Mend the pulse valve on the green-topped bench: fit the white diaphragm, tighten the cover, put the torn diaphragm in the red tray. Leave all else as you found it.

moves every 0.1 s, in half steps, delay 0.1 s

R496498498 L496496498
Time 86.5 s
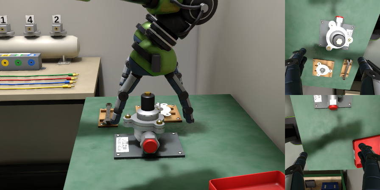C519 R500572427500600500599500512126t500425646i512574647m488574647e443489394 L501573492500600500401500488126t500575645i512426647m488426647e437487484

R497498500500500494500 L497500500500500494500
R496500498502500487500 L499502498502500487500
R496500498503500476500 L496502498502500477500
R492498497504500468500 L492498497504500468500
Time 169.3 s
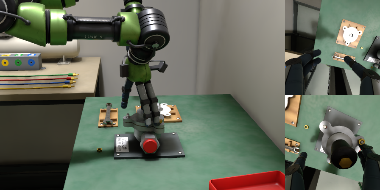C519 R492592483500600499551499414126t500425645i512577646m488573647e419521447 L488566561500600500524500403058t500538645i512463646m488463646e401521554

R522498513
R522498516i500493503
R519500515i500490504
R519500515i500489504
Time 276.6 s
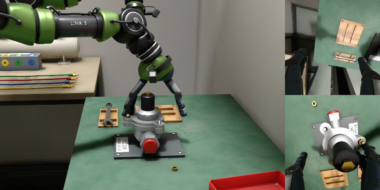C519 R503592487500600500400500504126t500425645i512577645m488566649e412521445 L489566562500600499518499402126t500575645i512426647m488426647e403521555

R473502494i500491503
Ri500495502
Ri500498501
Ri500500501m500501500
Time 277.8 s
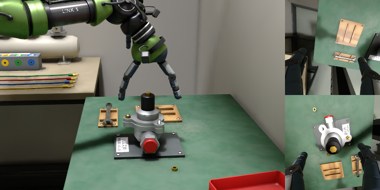C519 R500576486501600500400501505126t500427646i512571648m488572647e407521442 L488566561500600499518499402126t500575645i512426647m488426647e403521554

R493492403501562502500t500511500i500491499m500490499 L500500473500506500500
R490502373501580502500t500511499i500490499m500490499 L501502443500514500500
R490504355500592500500t500511500i500489500m500489500 L502504405500522500500
R489504348498596501500t500511500i500488500m500488500 L503506378500528500500
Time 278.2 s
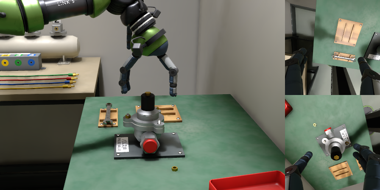C519 R499574470500600501408500540098t500442645i512557647m488557647e403521441 L489566556500600500513500401126t500575645i512426647m488426647e403521554

R488504346497598500500t500512498i500488499m500488499 L504508361500532500500
R489504348497598500500t500512494i500488495m500488495 L507510356499532498500
R493508352497598500500t500512490i500488490m500488490 L506510354499532498500
R497510365498598501500t500513486i500487485m500487485 L506508354499534498500
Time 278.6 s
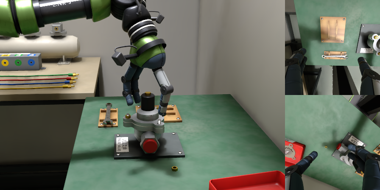C519 R498575444501600501444499583068t500457642i512542644m488542644e403521443 L491568533500600500495500400126t500575645i512426647m488426647e407521554

R498510403500598497500t500512489i500489488m500489488 L506508354497534500500
R500508445499598493500t500511493i500490493m500489493 L506508354497534500500
R500508476498596483500t500510497i500490498m500490498 L506508354497534500500
R501508489499596474500t500506499i500490499 L504512356497532500500
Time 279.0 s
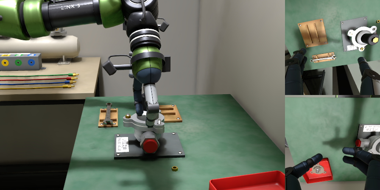C519 R498576428504600501499499600040t500471630i512528631m488528631e410521444 L493569508500600500475500403126t500575645i512426647m488426647e416520550

R500508494504596468500t500505500i500495500m500495500 L502526365498530501500
R502508496508596464500m500498500 L498548382499528498500
R503508495513596463500t500503499i500499499m500498499 L494578423
R505510496517594461500t500503500i500497500m500497500 L490598464499510498500
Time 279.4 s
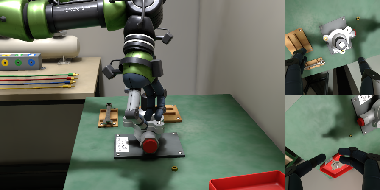C519 R499578427522598497552491585027t500477630i512522631m488522631e409521445 L493575486500600500459500409126t500575645i512426647m488426647e425518543

R505510496522592465500t500503498i500497499m500497499 L492590494
R503510497526590466500t500501500i500498500m500498500 L494564502
R503510497532590470500t500503498i500498499m500498499 L497540503
R503510497533588471500t500499501i500501500m500500501 L497526503
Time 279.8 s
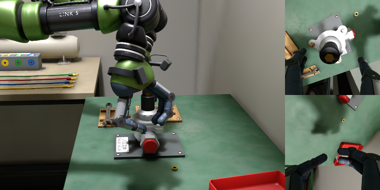C519 R501580426539592493584468544022t500480628i512519630m488519630e407521445 L493589483500600500456500410126t500575645i512426647m488426647e427518542

R505510496538588477500t500502500i500499500m500498500 L498514501
R506510495541588483500t500499502i500500501m500500501 L498506501
R506510495542586487500i500500501
R507508496543586492500t500499501
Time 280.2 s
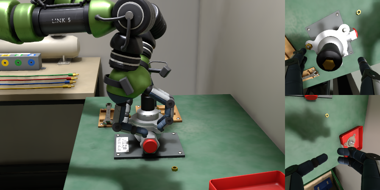C519 R502582425546588491587453488021t500481629i512519630m488518630e407521445 L493591483500600500456500410126t500575645i512426647m488426647e427518541

R507508496546586498500
R507508496545586506500
R507508496544588514500
R509508495542590521500
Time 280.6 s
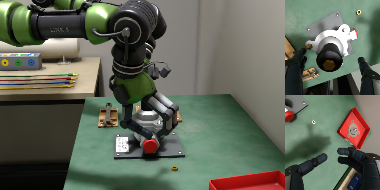C519 R504584424541591491568463436022t500480630i512519631m488519631e411521445 L493592483500600500456500410126t500575645i512426647m488426647e427518541

R509508495539590524500
R509508495536592527500
R509508495531594529500
R510508496526594530500
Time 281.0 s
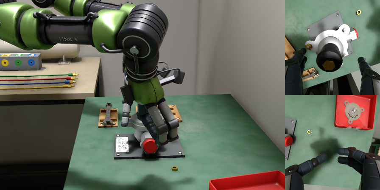C519 R505586423523597495527489404022t500480630i512519631m488519631e418521442 L493592483500600500456500410126t500575645i512426647m488426647e427518542

R509508498521596530500
R509508498516596528500
R506508498513596521500
R506508498508594512500
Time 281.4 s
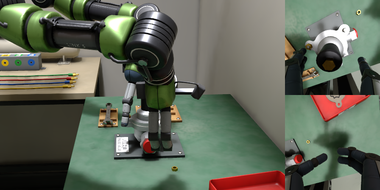C519 R507587423504600499472500404022t500480630i512519631m488519631e421521440 L493592483500600500456500410126t500575645i512426647m488426647e427518542

R504508499503582503500
R503506500500566500500
R501502502499542498500
hold
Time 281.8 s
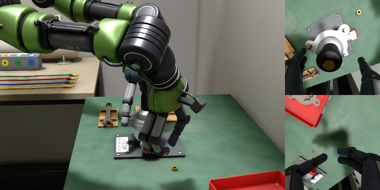C519 R508589422500600501432501427022t500480630i512519631m488519631e416521442 L492592483500600500456500410126t500575645i512426647m488426647e427518542

hold
hold
hold
hold
